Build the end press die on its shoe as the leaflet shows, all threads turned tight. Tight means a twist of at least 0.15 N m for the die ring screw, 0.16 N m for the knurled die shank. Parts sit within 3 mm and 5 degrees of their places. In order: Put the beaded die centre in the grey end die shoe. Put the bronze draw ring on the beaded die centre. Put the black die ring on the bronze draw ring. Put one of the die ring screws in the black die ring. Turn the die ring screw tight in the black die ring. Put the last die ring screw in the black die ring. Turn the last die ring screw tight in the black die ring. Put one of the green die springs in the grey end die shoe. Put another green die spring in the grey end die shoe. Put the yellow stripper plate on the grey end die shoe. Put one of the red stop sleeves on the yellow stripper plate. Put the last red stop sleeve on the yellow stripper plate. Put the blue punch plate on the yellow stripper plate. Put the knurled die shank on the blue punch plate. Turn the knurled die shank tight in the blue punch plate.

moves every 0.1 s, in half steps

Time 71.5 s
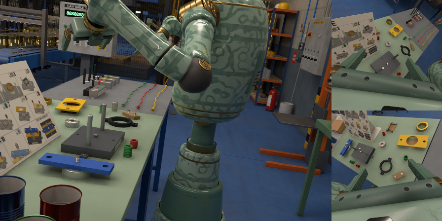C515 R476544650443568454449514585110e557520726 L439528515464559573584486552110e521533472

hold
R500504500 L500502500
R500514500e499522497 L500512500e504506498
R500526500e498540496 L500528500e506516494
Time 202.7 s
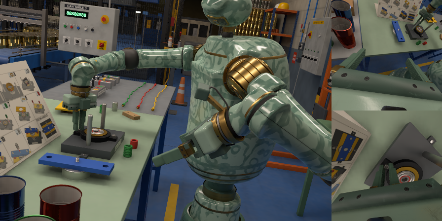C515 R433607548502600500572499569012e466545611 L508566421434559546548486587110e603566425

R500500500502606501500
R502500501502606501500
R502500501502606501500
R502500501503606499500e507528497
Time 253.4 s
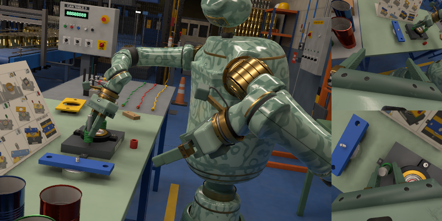C515 R446602524466590473437500578030e466543611 L508566421434559546548486587110e603567425

R502518501
hold
hold
hold
R501502503500500500513
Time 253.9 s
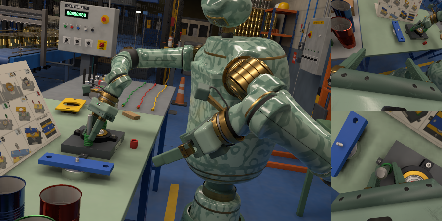C515 R446605524466590472437500578030e466544611 L508566421434559546548486587110e603566425

hold
hold
R500498500
hold
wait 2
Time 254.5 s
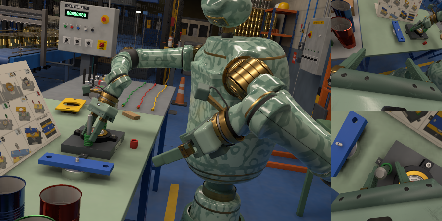C515 R446605524466590472437500578044e466544611 L508566421434559546548486587110e603567425

R508480507500500500506
R517460515
R527444532500504500500
R533438550501508498500e505450543
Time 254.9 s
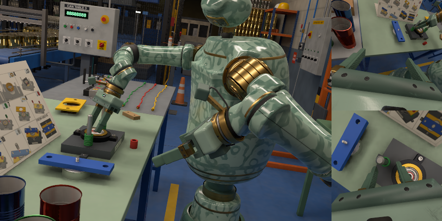C515 R450597529465590473439500579050e466540615 L508566421434559546548486587110e603567425

R532434568501510498500
R526434581502512497500
R516438594502514497500
R504444598502514497500
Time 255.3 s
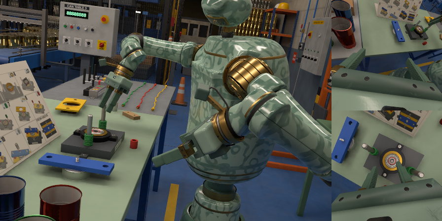C515 R455583547464591477446500584050e470530630 L508566421434559546548486587110e603566425

R490452603502514497500
R477460605504514498500
R464470604503514499500
R455480603501514498500
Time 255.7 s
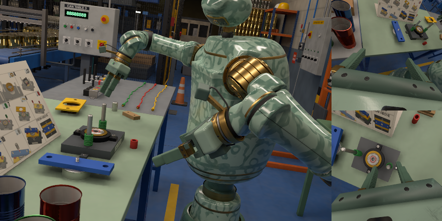C515 R449575569463591482455500589050e481526649 L508566421434559546548486587110e603566425

R445490600502516497500
R440498597502516497500
R437504595501514498500
R435510594501514498500
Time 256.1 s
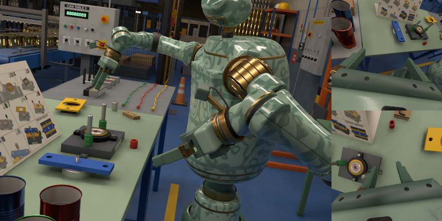C515 R436575590464592486465501594050e491528660 L508566421434559546548486587110e603566425

R435514594503514499500
R436520592503514499500
R437524590501516498500e511502509
R437526590501516498500
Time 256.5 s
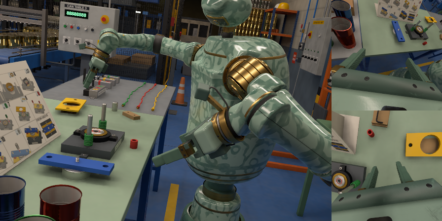C515 R422580610464593490476501597050e495529664 L508566421434559546548486587110e603566425

R439528591503514499500
R441534591501514498500
R446538591501514498500
R448540590501514498500
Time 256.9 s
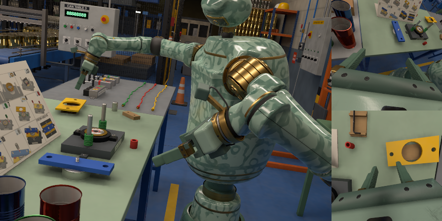C515 R411586627465594494484501599050e495532664 L508566421434559546548486587110e603566425

R453544591503514499500
R457548591503514499500
R467552583500512500500
R476552567500508500500
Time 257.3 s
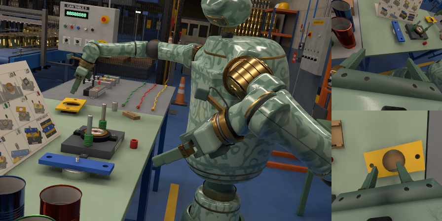C515 R402598648466594498495501600050e492536661 L508566421434559546548486587110e603566425

R486544543502504501500
R493532519
R499518506
hold
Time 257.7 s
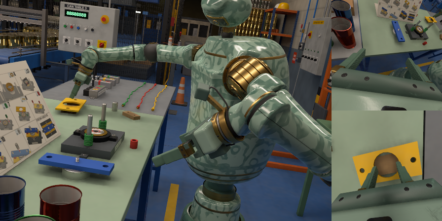C515 R400604653466594499496500600050e491539660 L508566421434559546548486587110e603566425

hold
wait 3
R499500497
hold
hold
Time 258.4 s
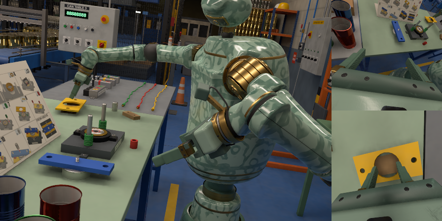C515 R400604652466594499496500600050e490539660 L508566421434559546548486587110e603566425

hold
R499514497
R498532496
R499538497
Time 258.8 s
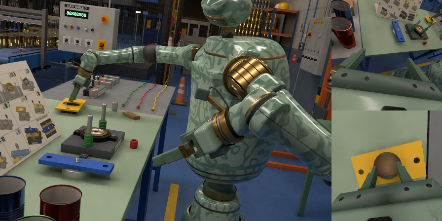C515 R400609652466594499496500600050e490541659 L508566421434559546548486587110e603566425

R500534500
R500528500
R500524500
R500512500
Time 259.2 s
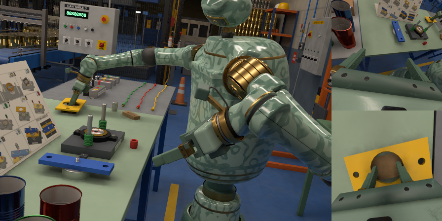C515 R400614652466594499496500600050e489544657 L508566421434559546548486587110e603566425

R502504501
hold
hold
R500500500500500500540
hold
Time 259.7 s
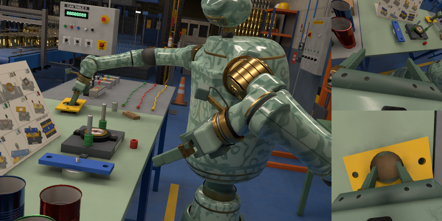C515 R400615652466594499496500600064e489544657 L508566421434559546548486587110e603566425

hold
hold
hold
R500496500
R501478498
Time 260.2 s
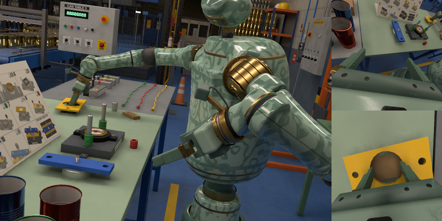C515 R400615652466594499496500600068e489544657 L508566421434559546548486587110e603566425

R503456495
R510434476
R521428452499502502500
R533436429499504502500
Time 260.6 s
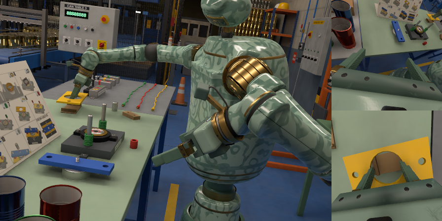C515 R402605647466594499496500600068e491539660 L507566421434559546548486587110e603566425

R538444416500504500500
R541450408500504500500e509472508
R543452405
R544456403497502501500
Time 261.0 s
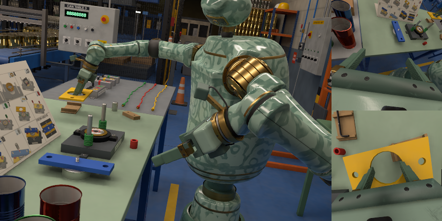C515 R412595626466594501500499600068e493534662 L507566421434559546548486587110e603566425

R545458401497504501500
R545460401
R545460401499502502500
R545462401499504502500
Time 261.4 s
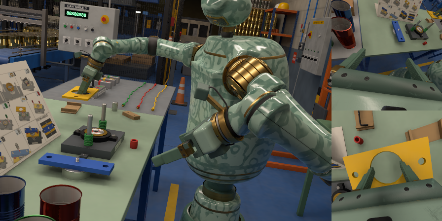C515 R421588605466594502503500600068e490532659 L507566421434559546548486587110e603566425

R545464401
R545466401498502499500e463476457
R545468401498504499500
R545468401
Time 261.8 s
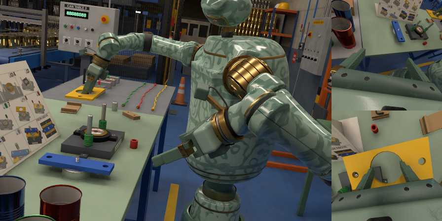C515 R429583587467594502506500600068e482528650 L507566421434559546548486587110e603566425

R546470399499502502500
R546472399499502502500
R547476402500502500500
R547480402500502500500
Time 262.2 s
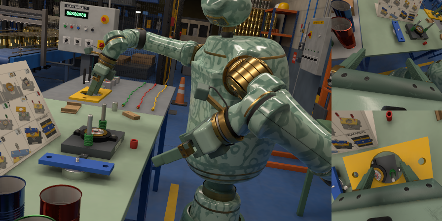C515 R440578564467594504509499600068e473524635 L507566421434559546548486587110e603566425

R546486404499504502500
R540502417
R533516433
R522522459500500500500
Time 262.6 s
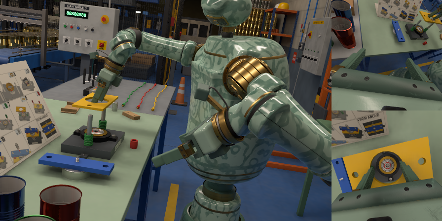C515 R448581547466594504511500599068e467524618 L508566421434559546548486587110e603566425

R510520483
R505512496
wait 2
R502492501
hold
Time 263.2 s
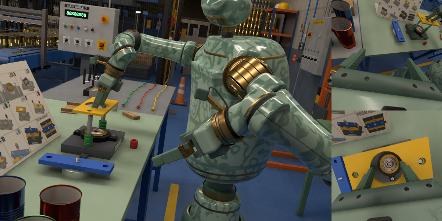C515 R448584546466594504511500599068e467526616 L508566421434559546548486587110e603566425

hold
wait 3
R503500502
R505508503501500498500
R503512502
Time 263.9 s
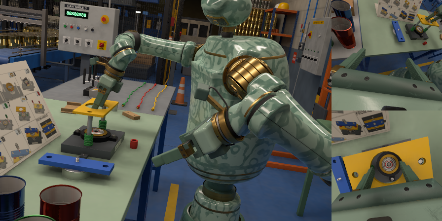C515 R448585546467594504511500599068e467527616 L508566421434559546548486587110e603566425

R502512501
R502524501
R499544502502500501500
R500548500
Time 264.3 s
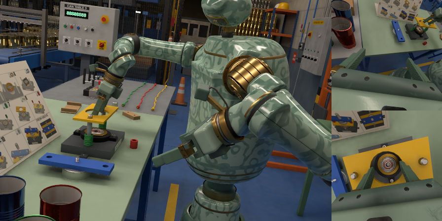C515 R449592546467594505511499599067e466531616 L508566421434559546548486587110e603566425

R500552500
R500544500
R500528500
R500510500
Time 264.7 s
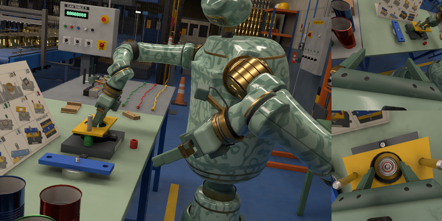C515 R448602546467594505511499599068e466537615 L508566421434559546548486587110e603566425

hold
hold
hold
R502496501502500501482
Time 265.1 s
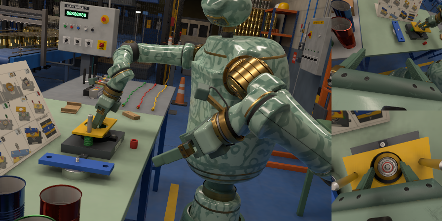C515 R448602546467594504511499599068e466538615 L508566421434559546548486587110e603566425

hold
hold
hold
hold
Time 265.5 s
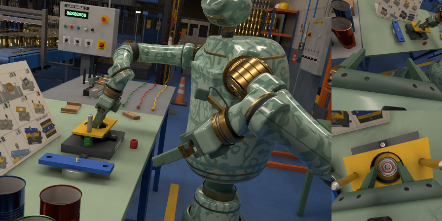C515 R448602546466594504511499599054e466538615 L508566421434559546548486587110e603566425

hold
hold
hold
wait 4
R501480503498500499497
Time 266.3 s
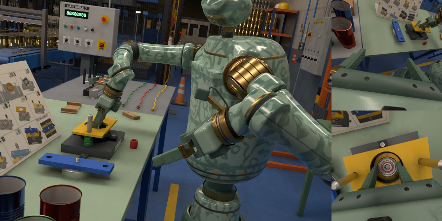C515 R449602546467594505511499599050e466537615 L508566421434559546548486587110e603566425

R501460503
R491456504
R477464507500498500500
R454478522
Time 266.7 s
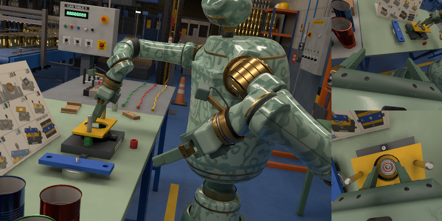C515 R446594547467594504510499599047e466533617 L508566421434559546548486587110e603566425

R436490537500498500500
R425500551500496500500
R422504561500496500500
R422504565500496500500
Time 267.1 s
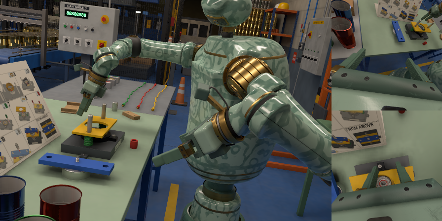C515 R433593555467594503508499600047e468533625 L508566421434559546548486587110e603566425

R424502569498496499500
R425500572498496499500
R426498573500496500500
R425498567500496500500
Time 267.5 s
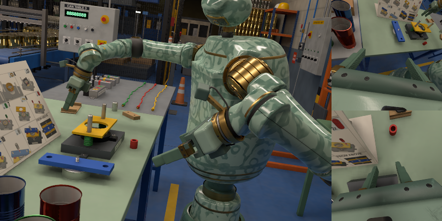C515 R415594572469595502505500600047e471534632 L508566421434559546548486587110e603566425

R423500563500496500500
R420506552500496500500
R419514538
R431528515499496502500
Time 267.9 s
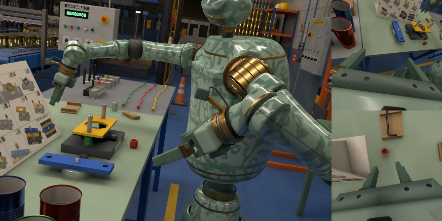C515 R400595583469595501502500600047e470536629 L508566421434559546548486587110e603566425

R447540499
R469540493
R488530493
R496514495
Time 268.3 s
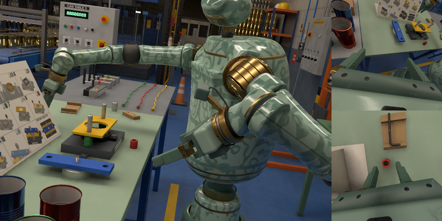C515 R390603583469595500501501600047e468541621 L508566421434559546548486587110e603566425

hold
R501500498
hold
hold
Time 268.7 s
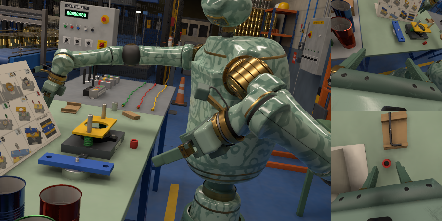C515 R389604583469595500501500600047e468541621 L508566421434559546548486587110e603566425

hold
R500498500
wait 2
R498518496501500498500
R494536494
R493544496
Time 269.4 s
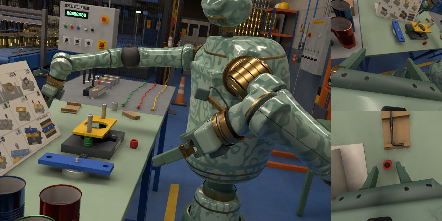C515 R388609582470595500501500600047e467543618 L508566421434559546548486587110e603566425

R495540501
R496532502
R497524501
R498512499
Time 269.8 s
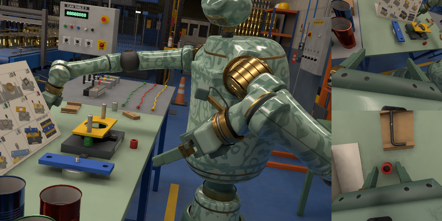C515 R387616582469595500501500600047e467547615 L508566421434559546548486587110e603566425

hold
hold
R501500503500500500460
R502500501500500500460
R500500500500500500464
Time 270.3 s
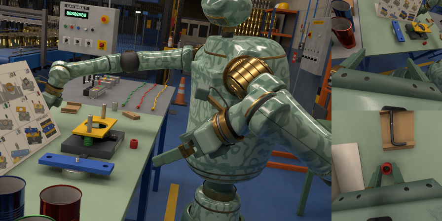C515 R388616582469595500501500600027e467548615 L508566421434559546548486587110e603566425

hold
hold
hold
R502496501
R502478501
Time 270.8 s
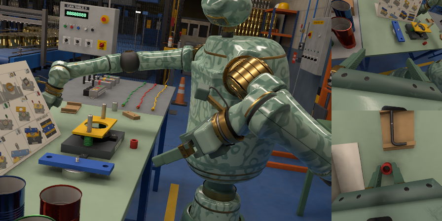C515 R388616582469595500501500600027e467548615 L508566421434559546548486587110e603566425

R505456499500498500500
R524446498500492500500
R548446501500488500500
R571446498500484500500
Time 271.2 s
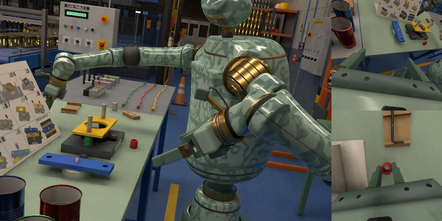C515 R392606582469595499496500600027e469542624 L508566421434559546548486587110e603566425

R586446493501480498500
R590442486499478497500
R590440482499478497500
R590440477498478499500
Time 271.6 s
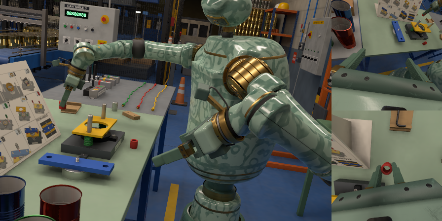C515 R408595580469595495483500598027e474534638 L508566421434559546548486587110e603566425

R590442474500478500500
R589444472501478498500
R590448470499478497500
R594452467499478497500
